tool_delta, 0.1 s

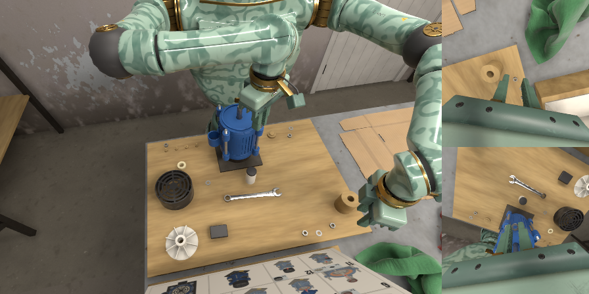R 86 432 384, 1 100 -1, -70 -1 -72, 14. L 330 556 195, 0 100 0, -32 0 -95, 27. Base. Camera 1483, -2 81 59, 100 2 0

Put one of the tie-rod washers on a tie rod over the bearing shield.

R449500477501499493486 L500500500 B500500500
